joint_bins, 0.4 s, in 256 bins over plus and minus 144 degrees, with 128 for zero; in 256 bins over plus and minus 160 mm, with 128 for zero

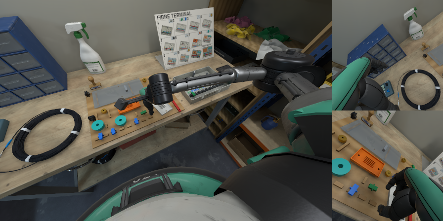R joints 78 44 -90 132 38 -84 83, 388 -43 976, 0 0 -100, 99 14 0, 24, tips 15 20 125, 15 74 125, 6 44 74, -10 40 66, -21 39 59. L joints 95 86 -42 117 89 -105 37, 361 378 1301, 0 -1 -100, -99 -16 0, 96, tips 15 12 123, 21 -106 124, 4 -106 125, -13 -107 122, -28 -104 102. Torso joints 320. Base. Head -18 52. Camera 94 -23 1365, 54 -19 -82, -30 -95 2

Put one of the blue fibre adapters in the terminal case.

127 117 126 123 126 124 133 63 128 128 128 128 128 128 128 128 128 128 128 128 128 128 128 128 128 128 128 128 128 128 255 128 128 128 128 128 128 128 128 128 128 128 128 128 128 128 128 128 128 128 128 128
